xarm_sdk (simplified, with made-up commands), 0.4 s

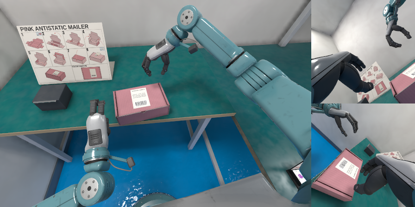R 583 -134 187, 3 2 -100, 16 99 2, 40, tips 15 19 124, 21 74 125, 4 74 125. L 441 90 168, 88 -1 -47, -47 1 -88, 50, tips 15 -14 124, 21 -79 125, 4 -79 125. Base. Head -14 52. Camera 145 -19 546, 60 -15 -78, -25 -97 0
right.set_servo_cartesian([583.0, -133.6, 186.6, 178.6, 1.6, 171.0])
right.set_gripper_position(355)
right.move_thumb(15.1, 19.3, 124.2)
right.move_index(21.1, 74.5, 125.3)
right.move_middle(4.3, 74.3, 125.2)
left.set_servo_cartesian([440.6, 89.6, 168.2, -118.1, 0.0, -90.9])
left.set_gripper_position(442)
left.move_thumb(15.2, -14.2, 124.4)
left.move_index(21.0, -79.2, 125.3)
left.move_middle(4.3, -78.9, 124.9)
base.move(0.0, 0.0, 0.0)
head.move(-14.4, 51.6)

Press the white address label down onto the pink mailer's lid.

finish()
